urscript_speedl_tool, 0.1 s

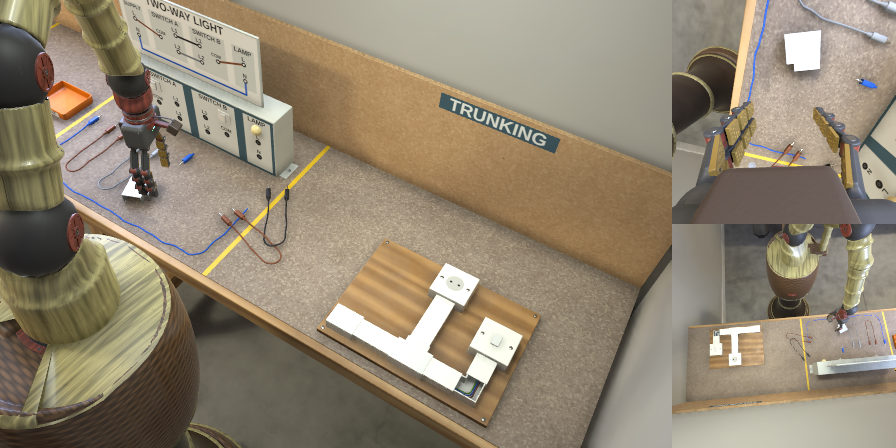R -391 1046 1040, 2 100 0, 22 0 98, 87. Base. Camera 1176, 2 76 65, 100 -3 0

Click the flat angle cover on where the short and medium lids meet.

speedl(in_tool([0.223, 0.102, 0.058, -0.01, 0.03, -0.12]), a=5)
rq_move(87)
set_base([0.000, 0.000, 0.00])
